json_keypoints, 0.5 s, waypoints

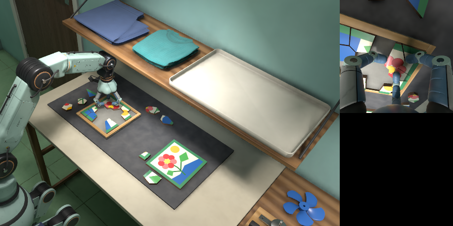R 558 5 36, 0 0 -100, 98 -22 0, 44, tips 0 -30 133, 26 15 133, -26 15 133. Base. Camera -240 -985 1178, 58 44 -69, 66 -75 7
{"arm": {"points": [558.0, 5.1, 155.9, 526.9, 12.2, 35.9, 589.2, -1.8, 35.9], "thumb": [0.0, -30.1, 132.9], "index": [25.9, 15.0, 133.1], "middle": [-25.8, 14.9, 133.0]}, "base": [0.0, 0.0, 0.000]}

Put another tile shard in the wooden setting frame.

{"arm": {"points": [549.0, 17.6, 162.9, 516.8, 19.2, 42.9, 581.4, 16.2, 43.0], "thumb": [0.0, -30.8, 132.8], "index": [26.5, 15.1, 133.0], "middle": [-26.3, 15.0, 132.9]}}
